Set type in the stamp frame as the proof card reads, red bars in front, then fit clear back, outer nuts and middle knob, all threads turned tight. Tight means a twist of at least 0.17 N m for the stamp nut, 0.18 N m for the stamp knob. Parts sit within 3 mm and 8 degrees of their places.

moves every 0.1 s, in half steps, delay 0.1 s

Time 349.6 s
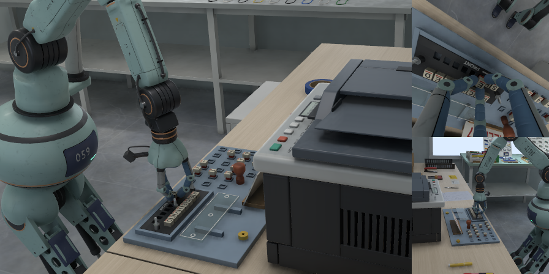C525 R463689585501600504543496590015t500486645i515508646m486507646e433550611

hold
hold
hold
R501502498498498499500
R501504498
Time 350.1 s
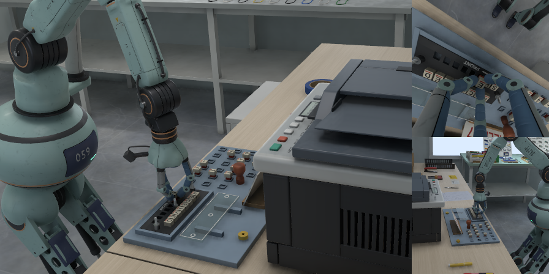C525 R463689585501600504543496590015t500486645i515508646m486508646e433550611

R500506500
R500508500
R500508500
R500506500
hold
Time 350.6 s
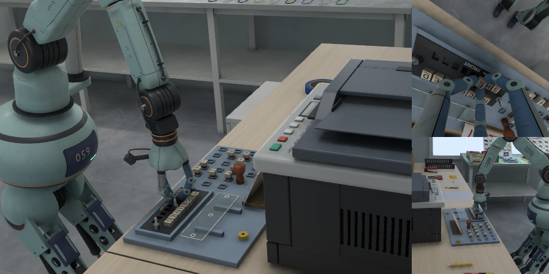C525 R463691585502600503543496590015t500486645i515508646m486508646e433551611

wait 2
Rt500501499i495499498m505499498
Rt500499500i499500500m501500500
Rt500498500i502501500m498501500
Rt500496500i503502500m497502500
hold
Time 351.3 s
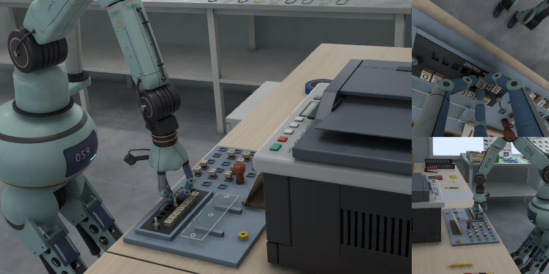C525 R463691585502600503543496590018t500485645i516509647m484508647e433551610

hold
Rt500498501m499501500
Rt500497501m499501500
hold
R500496500
R502488501
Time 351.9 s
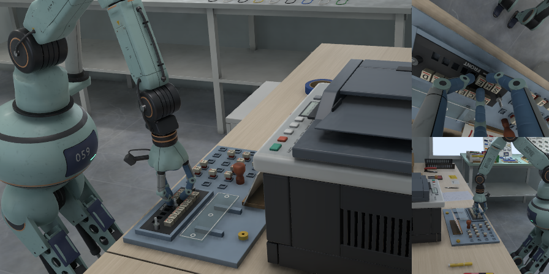C525 R463691585502600503543496590026t500479646i519510646m482511647e433551610

R501476503
R514470512
R533468528
R553472544499500502500
R567480556
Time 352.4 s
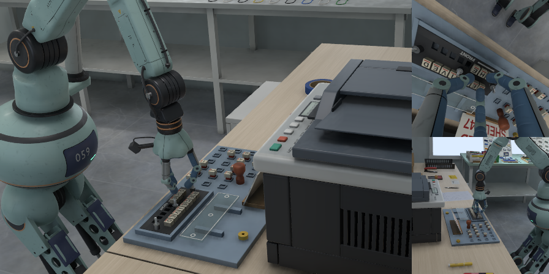C525 R468684589502600503543496590026t500479646i519510646m481511647e432547615

R574490565
R576494565
R577494564500500500500
R577492564
R576492565
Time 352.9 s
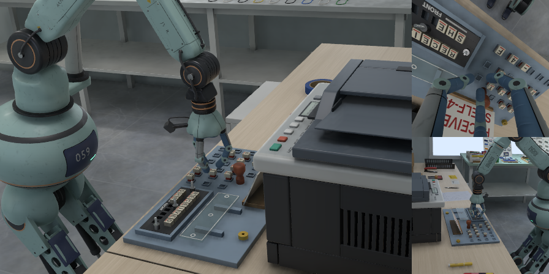C525 R488681606500600502543498590026t500479646i519510646m481511647e440548625

R576494565498502499500
R577494564
R578494565
R575500563
R573510562
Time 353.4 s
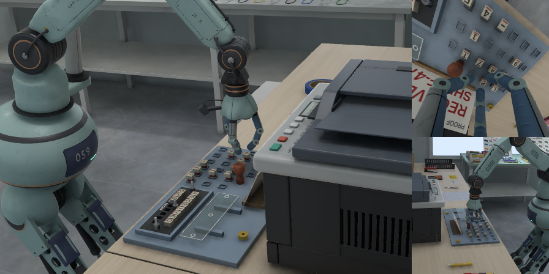C525 R509680624500600501543499590026t500479646i519510646m481511647e449554635

R558524551
R537538532
R517540514
R506528506
R502514501
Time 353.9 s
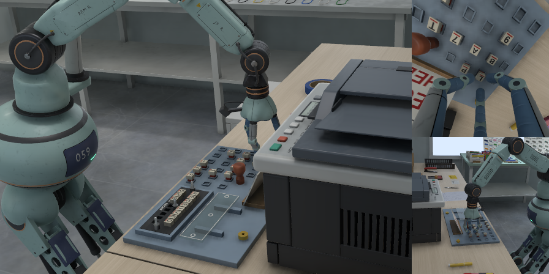C525 R520687634500600502543499590027t500479646i519510646m481511647e457564641

hold
hold
hold
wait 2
R500512500
R500522500
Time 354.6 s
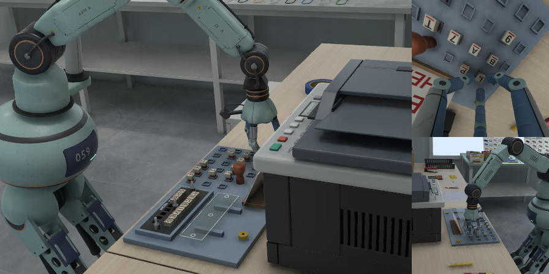C525 R520688634501600502543498590027t500479646i519510646m481511647e458565641

R500522500
R500516500
R500508500
hold
hold
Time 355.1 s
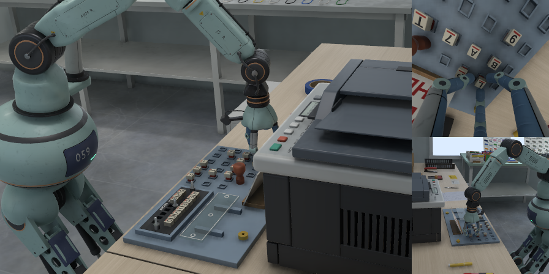C525 R520693634501600502543498590027t500479646i519510646m481511647e459568640

Rt500504500i496498500m505497500
hold
Rt500504500i496498500m505497500
Rt500504500i499500500m501500499
Rt500504500i500501500
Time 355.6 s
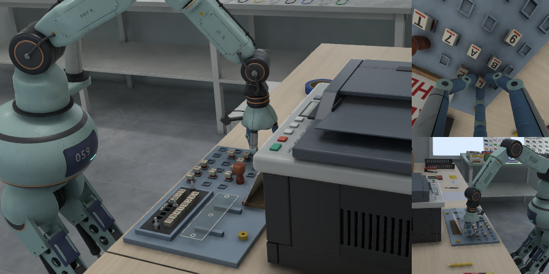C525 R520693634501600502543498590019t500483646i516509647m485508647e459568640

Rt500505500
Rt500501499i494497498m506496498
Rt500503498i489494495m510494496
Rt500504497m511494495
Rm510496496
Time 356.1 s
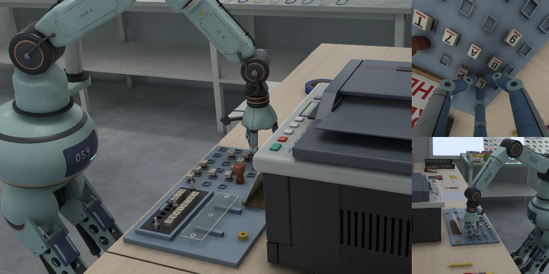C525 R520693634501600502543498590016t500486646i515508647m485507646e459568640

Rm509497496
hold
hold
R498484499
R497468496
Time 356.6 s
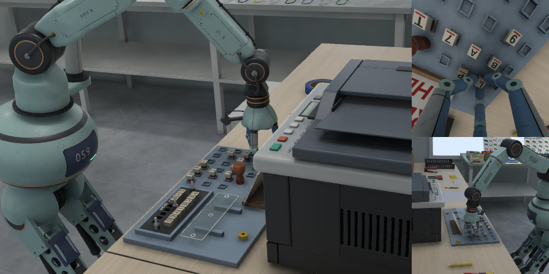C525 R520693634501600502543498590016t500486646i515508647m486507646e459568640

R486450488
R471444474
R448456454
R430476437501500503500m510498496
R422490431
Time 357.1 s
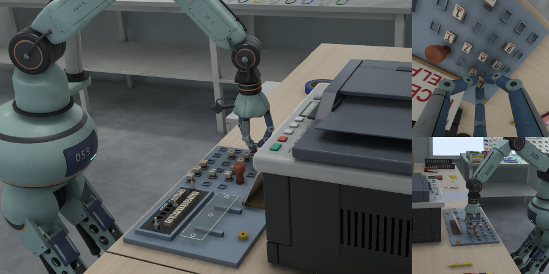C525 R514681628501600502543498590016t500486646i515508647m486507646e452557638

R418498426502500501500
R418502426
R417502428
R418500429
R417500428
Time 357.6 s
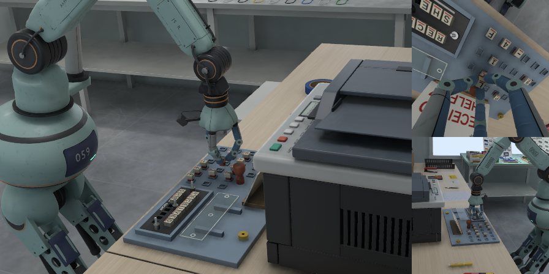C525 R492680608501600503544497590015t500486646i515508647m486508646e442549627

R418500426502500501500
R418502429
R420508430
R425516433
R443530450
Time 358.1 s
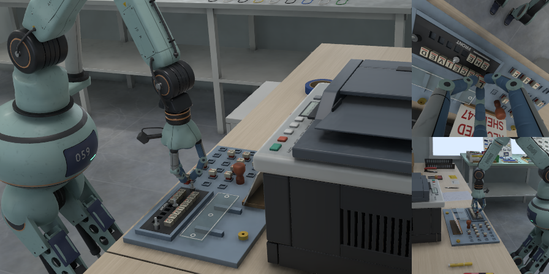C525 R470681588501600504544496590015t500486646i515508647m486508646e432546616

R467538470
R485534487
R496522495
Ri490497495
hold
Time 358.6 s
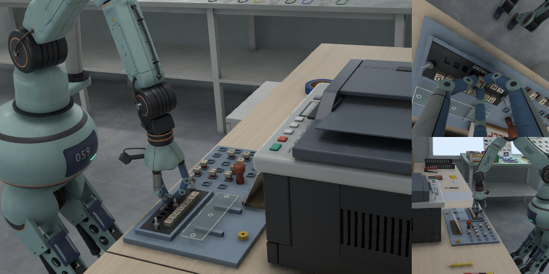C525 R461689581501600504544496590015t500486646i515508647m486508646e431550609

hold
hold
hold
R502502501503502499500
R503502499506504501500
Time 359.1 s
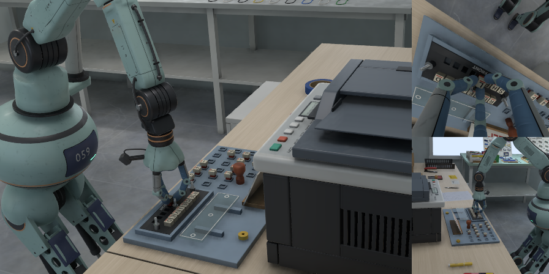C525 R461689581501600504544496590015t500486646i515508646m486508646e431550609

R503502499506504501500
hold
R500504500
R500506500
R500508500
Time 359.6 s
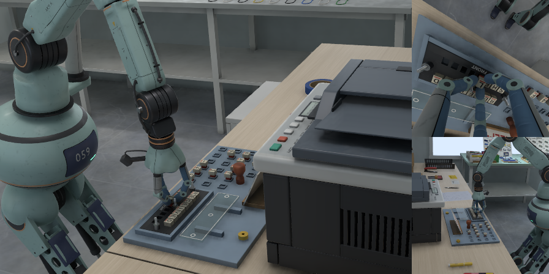C525 R461690581500600507546494589015t500486646i515508646m486508646e432551608

R500508500
R500508500
hold
hold
hold
Rt500502499i494499498m505499498
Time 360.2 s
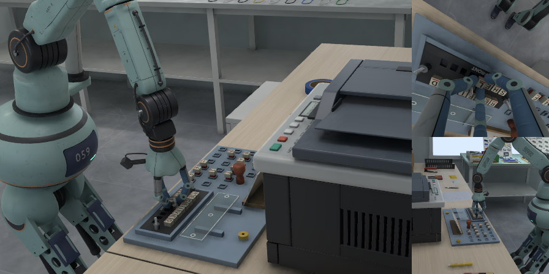C525 R461691581500600507546494589015t500486646i515508646m486508646e432553607

Rt500501500i499500500m501500500
Rt500498500i502501500m498501500
Rt500496500i503502500m497502500
Rt500496500
R500498500i502501500
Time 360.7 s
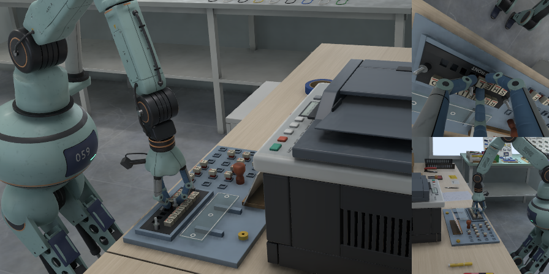C525 R461691581500600507546494589021t500483646i518510647m484509647e432553607

Rt500497500i500501500m498501500
hold
Rt500498501m499501500
R500498500
R499488502
R501476503t500499500
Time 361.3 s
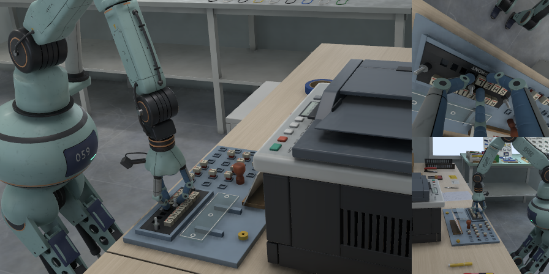C525 R461691581500600507546494589027t500479647i519511647m481511647e432552607

R505468519503512499500
R514470545505530498500
R522478567507554499500
R526488584513578501500
R530496590517592503500
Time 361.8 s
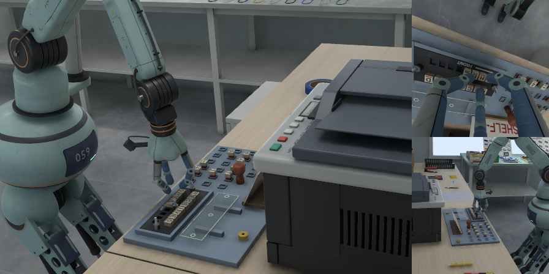C525 R464684590503600509565491576027t500478647i518511647m481511647e431546614

R530500593519594504500
R526510584516580504500
R519520564511554504500
R512524539508528502500
R506520515504510500500
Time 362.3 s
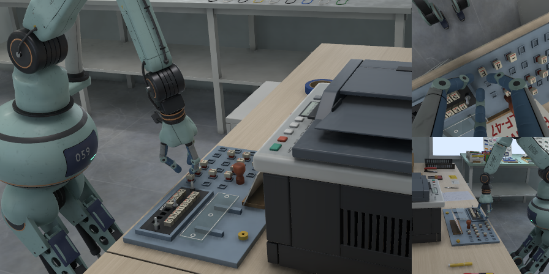C525 R471686612510598518599488511027t500478647i518511647m481511647e435545621

R503512504
hold
R500502500
hold
hold
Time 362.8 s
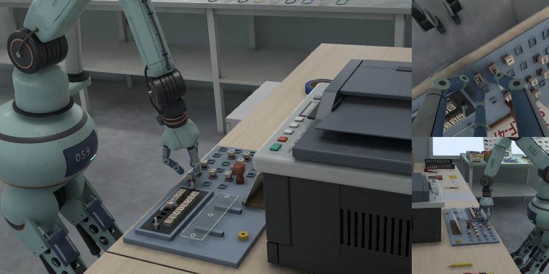C525 R472689614510598519599488506027t500478647i518511647m481511647e437547621

hold
R501510498
R499520497501500498500
R499520497
R500514500
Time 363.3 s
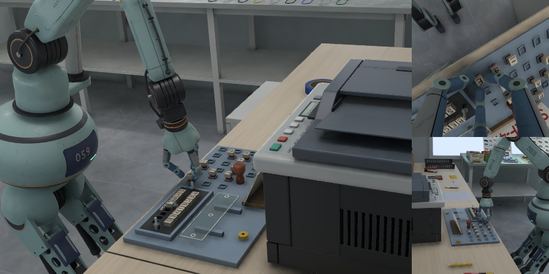C525 R472691614511597519599488506027t500478647i518511647m481511647e438549620

R500508500
hold
hold
Rt500505500i496497500m505497500
hold
Rt500505500i496497500m505497500
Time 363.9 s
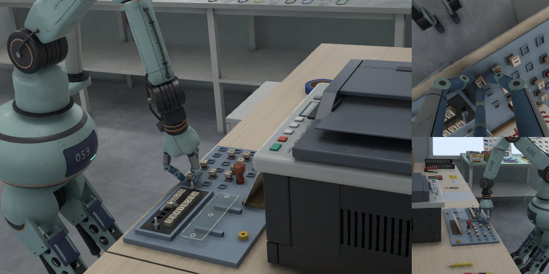C525 R472693614511597519599488506025t500479647i518510647m482510647e439550619

Rt500501500i495497500m501499500
Rt500502499i498499499m503498498
Rt500506497i494497497m507496496
Rm508496496
Rm507496497
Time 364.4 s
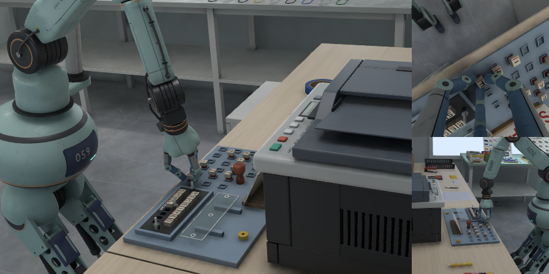C525 R472693614511597519599488506018t500482647i514508647m485508647e439550619

Rt500505498
hold
hold
R500486500
R497472496
R490466476
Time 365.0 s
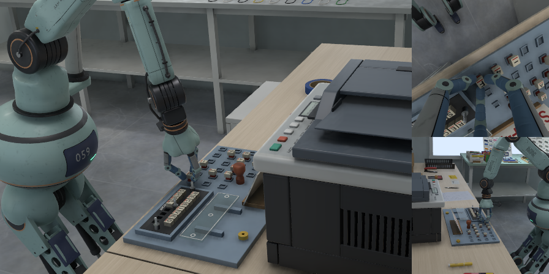C525 R472692614511597519599488506018t500483646i514508647m486509647e438550619

R484468454499500502500
R476472432
R470480419499500502500
R468484413
R468488413498500503500
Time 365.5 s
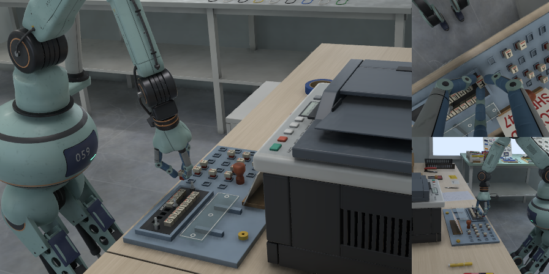C525 R467684600511598519599488506017t500483646i514508647m486509647e431545615

R470494414i494496497m507495497
R473504418m506495497
R479520440i495497497
R488534464497500501500
R496530486
